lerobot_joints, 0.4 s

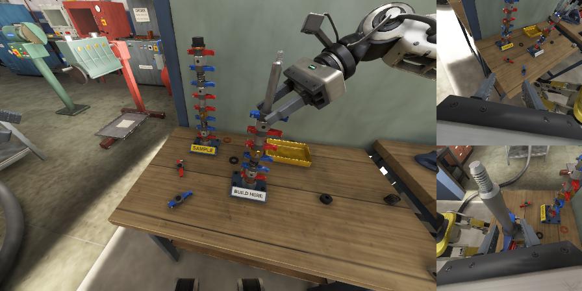R joints 107 57 -93 103 -39 67 -54, 411 -107 289, -8 76 -64, 99 11 1, 46. L joints 58 115 -46 111 148 -68 122, 337 373 304, 44 -63 -64, -82 -57 0, 56. Torso joints 305. Base. Head 0 42. Camera 124 0 446, 75 0 -66, 0 -100 0
{"right_j1.pos": 107.4, "right_j2.pos": 56.8, "right_j3.pos": -92.6, "right_j4.pos": 103.4, "right_j5.pos": -39.1, "right_j6.pos": 66.8, "right_j7.pos": -54.2, "right_grip.pos": 42, "left_j1.pos": 57.7, "left_j2.pos": 115.2, "left_j3.pos": -45.8, "left_j4.pos": 111.5, "left_j5.pos": 148.5, "left_j6.pos": -68.3, "left_j7.pos": 122.3, "left_grip.pos": 51, "t1.pos": 305.2, "forward.pos": 0.0, "left.pos": 0.0, "turn_left.pos": 0.0, "pan.pos": 0.0, "tilt.pos": 41.7}

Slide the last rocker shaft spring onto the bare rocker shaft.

{"right_j1.pos": 109.2, "right_j2.pos": 59.8, "right_j3.pos": -91.0, "right_j4.pos": 101.1, "right_j5.pos": -37.9, "right_j6.pos": 71.7, "right_j7.pos": -54.0, "right_grip.pos": 42, "left_j1.pos": 57.7, "left_j2.pos": 115.2, "left_j3.pos": -45.8, "left_j4.pos": 111.5, "left_j5.pos": 148.5, "left_j6.pos": -68.3, "left_j7.pos": 122.3, "left_grip.pos": 51, "t1.pos": 305.2, "forward.pos": 0.0, "left.pos": 0.0, "turn_left.pos": 0.0, "pan.pos": 0.0, "tilt.pos": 41.5}
